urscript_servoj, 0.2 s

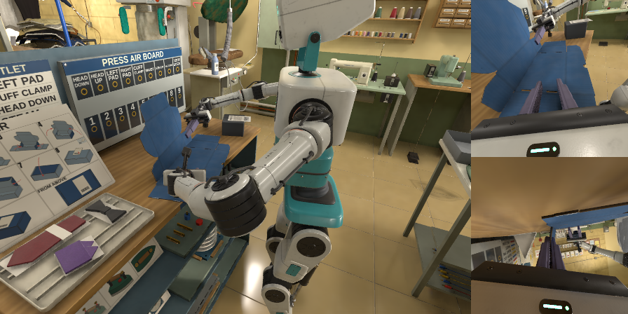R joints 62 51 -77 67 -23 67 -84, 542 -166 44, 9 96 -26, -95 16 28, 2. L joints 79 65 -108 112 -25 24 -92, 434 90 19, 21 -88 -43, -97 -23 0, 38. Torso joints 396. Base. Camera 143 832 525, 14 -86 -49, -98 -18 3
servoj([1.0791, 0.8916, -1.3422, 1.1610, -0.3998, 1.1685, -1.4614]) # right
rq_move(251) # right
servoj([1.3720, 1.1388, -1.8780, 1.9505, -0.4329, 0.4113, -1.6034]) # left
rq_move(179) # left
set_torso([0.396])
set_base([0.000, 0.000, 0.0000])

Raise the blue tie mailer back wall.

servoj([1.0706, 0.8887, -1.3404, 1.1531, -0.3915, 1.1678, -1.4611]) # right
rq_move(195) # right
servoj([1.3784, 1.1331, -1.8906, 1.9457, -0.4422, 0.4096, -1.5922]) # left
set_base([0.000, 0.000, -0.0006])
